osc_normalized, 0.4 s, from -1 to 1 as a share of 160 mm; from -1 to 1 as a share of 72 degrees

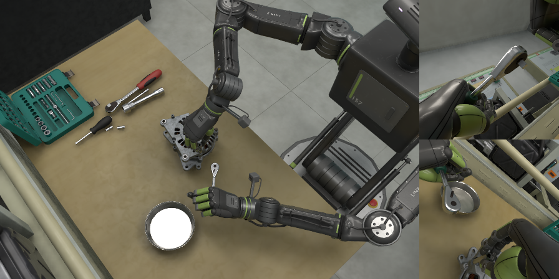R 523 -269 899, 0 -1 -100, 100 -8 0, 1, tips 16 39 124, 24 57 125, 6 54 124, -10 40 61, -21 40 55. L 665 -146 913, 74 -58 -34, -21 28 -94, 0, tips 26 -67 106, 21 -44 62, 5 -40 64, -10 -36 59, -18 -33 50. Camera 855 181 1968, -30 -37 -88, -76 65 -1

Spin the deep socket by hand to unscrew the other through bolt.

[0.003, 0.000, -0.002, -0.007, -0.005, 0.528, 1.00, -0.005, -0.038, 0.011, 0.004, 0.016, 0.007, 0.000, 0.013, 0.012, 0.000, 0.000, -0.009, -0.003, -0.002, -0.014, 0.001, 0.002, -0.001, 0.000, 0.000, 0.000, 1.00, 0.000, 0.000, 0.000, 0.000, 0.000, 0.000, 0.000, 0.000, 0.000, 0.000, 0.000, 0.000, 0.000, 0.000, 0.000]
